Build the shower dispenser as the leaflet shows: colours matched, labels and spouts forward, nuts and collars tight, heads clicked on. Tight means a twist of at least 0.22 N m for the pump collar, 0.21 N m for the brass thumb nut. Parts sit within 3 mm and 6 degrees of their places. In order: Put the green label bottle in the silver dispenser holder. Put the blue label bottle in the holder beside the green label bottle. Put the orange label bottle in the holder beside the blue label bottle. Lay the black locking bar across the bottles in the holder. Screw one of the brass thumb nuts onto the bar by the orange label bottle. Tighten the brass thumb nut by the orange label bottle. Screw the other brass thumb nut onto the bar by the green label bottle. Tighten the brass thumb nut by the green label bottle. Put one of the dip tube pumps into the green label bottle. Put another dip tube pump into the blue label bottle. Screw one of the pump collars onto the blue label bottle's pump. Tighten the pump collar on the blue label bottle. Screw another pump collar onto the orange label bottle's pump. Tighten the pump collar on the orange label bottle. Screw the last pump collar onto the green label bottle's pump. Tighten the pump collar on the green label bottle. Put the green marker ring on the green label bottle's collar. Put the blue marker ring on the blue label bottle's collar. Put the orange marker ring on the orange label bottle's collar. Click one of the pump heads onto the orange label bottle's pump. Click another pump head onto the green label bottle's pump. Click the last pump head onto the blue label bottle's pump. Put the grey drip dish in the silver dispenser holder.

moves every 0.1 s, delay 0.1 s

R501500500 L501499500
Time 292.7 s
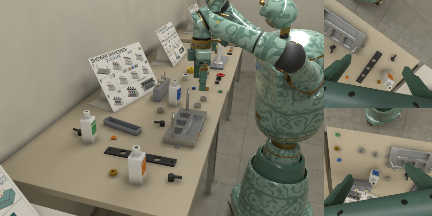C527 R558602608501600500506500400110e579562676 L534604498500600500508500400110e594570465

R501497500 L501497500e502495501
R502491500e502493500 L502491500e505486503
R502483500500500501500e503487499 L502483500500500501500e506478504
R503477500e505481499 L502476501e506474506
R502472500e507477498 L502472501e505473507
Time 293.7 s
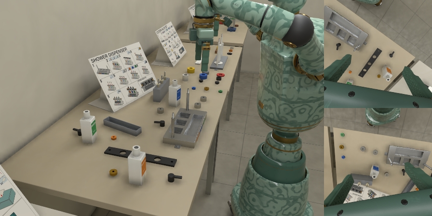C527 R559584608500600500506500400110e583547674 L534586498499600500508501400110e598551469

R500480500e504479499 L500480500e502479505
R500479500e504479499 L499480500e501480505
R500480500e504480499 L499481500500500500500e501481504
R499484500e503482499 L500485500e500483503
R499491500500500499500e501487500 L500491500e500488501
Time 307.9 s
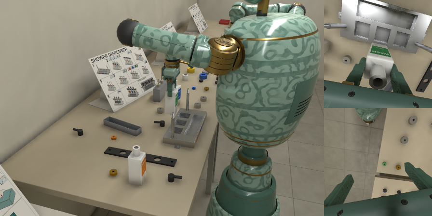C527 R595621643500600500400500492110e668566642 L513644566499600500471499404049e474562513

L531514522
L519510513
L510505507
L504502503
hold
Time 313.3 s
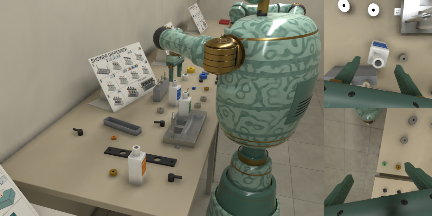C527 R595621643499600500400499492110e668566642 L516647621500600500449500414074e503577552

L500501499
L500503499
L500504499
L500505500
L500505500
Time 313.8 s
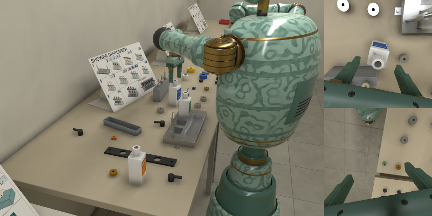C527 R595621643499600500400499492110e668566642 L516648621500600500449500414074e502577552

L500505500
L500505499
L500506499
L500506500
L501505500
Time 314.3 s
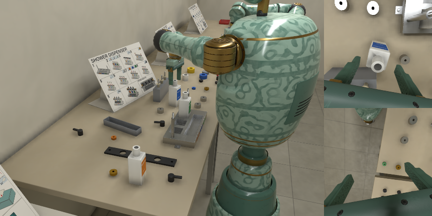C527 R595621643499600500400499492110e668566642 L516652621500600500449500414074e503579552

L501505500
L500505499
L500505499
L500505500
L500505500
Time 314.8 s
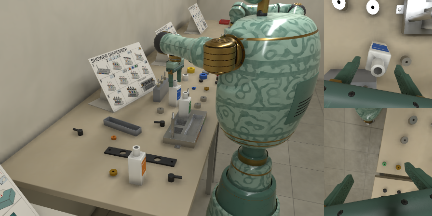C527 R595621643499600500400499492110e668566642 L516655621500600500449500414074e503581552

L501505499
L501505499
L500505500
L500505500
L500505500
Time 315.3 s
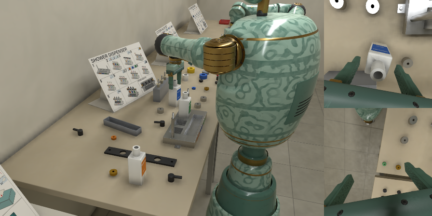C527 R595621643499600500400499492110e668566642 L516658621500600500449500414074e504583552

L500506499
L500506499
L500505500
L500504500
hold
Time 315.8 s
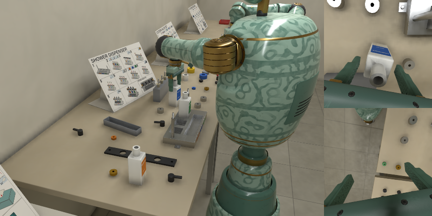C527 R595621643499600500400499492110e668566642 L516661621500600500449500414074e505585553

L500501499
hold
hold
L500499500500501500460
L500499500500501500460
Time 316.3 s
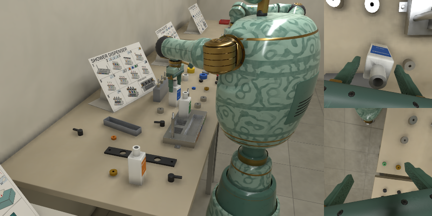C527 R595621643499600500400499492110e668566642 L516661621500600500449500414072e505586553

L501500500500500500460
L501500499500500500490
L500500499500500500490
L500500500500500500490
hold
hold
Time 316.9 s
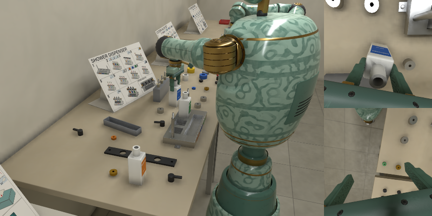C527 R595621643499600500400499492110e668566642 L516661621500600500448500414049e505586553

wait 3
L500489499
L500477500
L499465500
L500459499
L500462499
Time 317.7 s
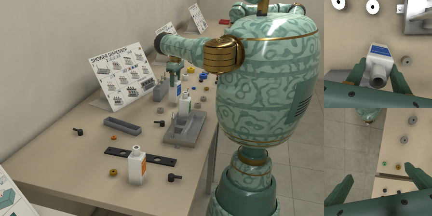C527 R595621643499600500400499492110e668566642 L516653621500600500448500414049e503581552

L500471500
L500485500
L500494500
hold
hold
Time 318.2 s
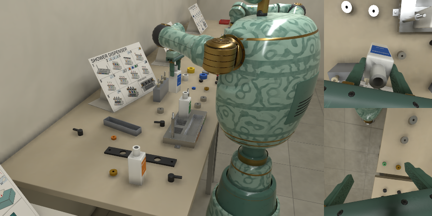C527 R595621643499600500400499492110e668566642 L516640621500600500448500414049e502574551

B500500501
B499498508
B497495521
B494492535
B493489548
B492486559
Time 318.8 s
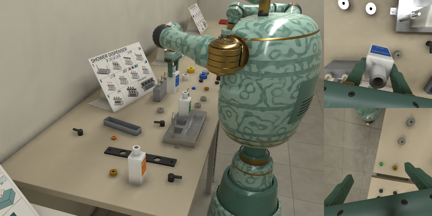C527 R590621643499600500401499486110e663566646 L512641616500600500454500411049e502574546

B490484567
B489483572
B489482573
B490483570
B491484566
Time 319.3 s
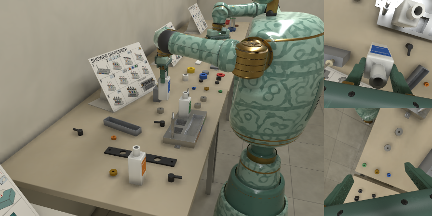C527 R570621639500600500408499462110e640566660 L501640595500600500477500403049e509574524

B492486557
B493489545
B495493531
B498497516
hold
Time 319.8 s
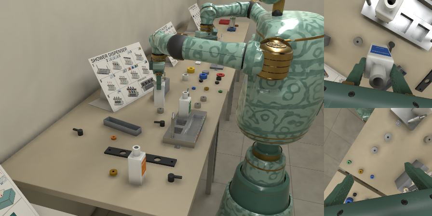C527 R555621634500600500416499445110e619566668 L496640577500600500496500400049e517574509

hold
hold
hold
hold
hold
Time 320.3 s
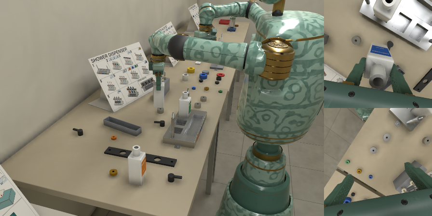C527 R554621633500600500417499444110e618566668 L496640576500600500497500400049e517574508

L503498487500502500500
L507497472500505500500
L514502459500508500500
L523510455500511500500
L538515469500512499500
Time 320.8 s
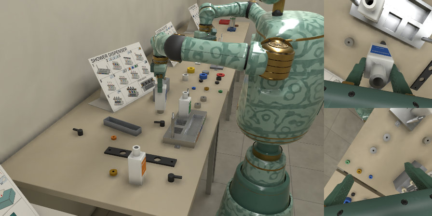C527 R554621633500600499417499444110e618566668 L499641566499600500490500401049e513572496

L549515486499512499500
L546514498499509499500
L533513503500506499500
L519511502500504499500
L508507500
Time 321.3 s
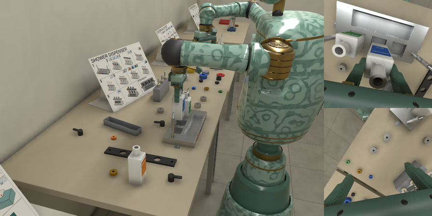C527 R554621634500600499417499444110e618566668 L519649559500600500472500404049e511574490

L503503500
hold
hold
hold
hold
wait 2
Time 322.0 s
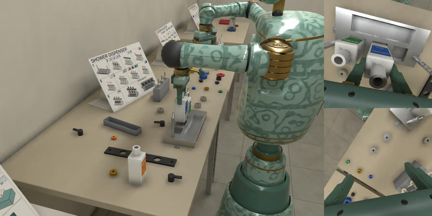C527 R554621633500600500417499444110e618566668 L521651559500600500470500404049e511575491

hold
L501500499
L500501498
L500503498
L500504499
L500505499
L500505500
